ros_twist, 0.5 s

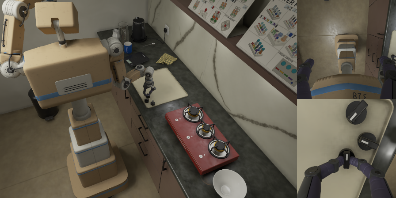R 65 -545 32, 1 0 -100, -17 99 0, 5, tips 0 -11 145, 0 11 146. L 347 -14 598, 0 0 -100, 0 -100 0, 126, tips 0 75 146, 0 -74 147. Base. Camera -1123 27 1333, 63 -30 -72, -41 -91 3

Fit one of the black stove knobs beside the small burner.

right_twist: {linear: {x: 0.004, y: -0.004, z: 0.012}, angular: {x: -0.02, y: 0.02, z: 0.07}}
right_gripper: {position: 0.000}
right_thumb: {thumb_x: 0.000, thumb_y: 0.000, thumb_z: 0.003}
right_index: {index_x: 0.000, index_y: -0.002, index_z: -0.001}
left_twist: {linear: {x: 0.001, y: 0.000, z: 0.000}, angular: {x: 0.00, y: 0.00, z: 0.00}}
left_gripper: {position: 0.126}
left_thumb: {thumb_x: 0.000, thumb_y: 0.000, thumb_z: 0.000}
left_index: {index_x: 0.000, index_y: 0.000, index_z: 0.000}
cmd_vel: {linear: {x: 0.000, y: 0.000}, angular: {z: 0.000}}
